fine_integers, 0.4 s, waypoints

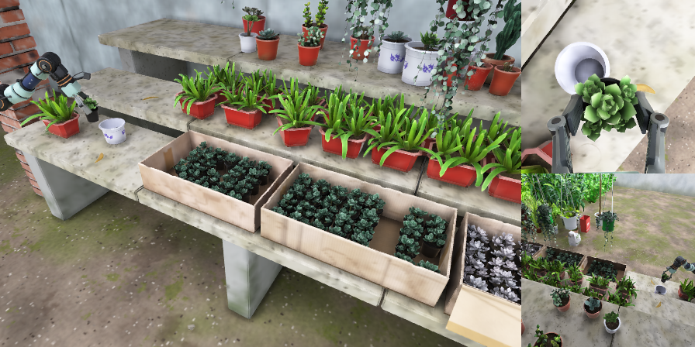R 603 223 208, 37 22 -90, 51 -86 0, 62. Base. Camera 1798 -855 860, -27 77 -58, 94 33 0
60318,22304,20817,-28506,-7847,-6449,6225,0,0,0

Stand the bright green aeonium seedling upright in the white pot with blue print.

62558,29350,17074,-28425,-9130,-5253,5769,17,-2,-1
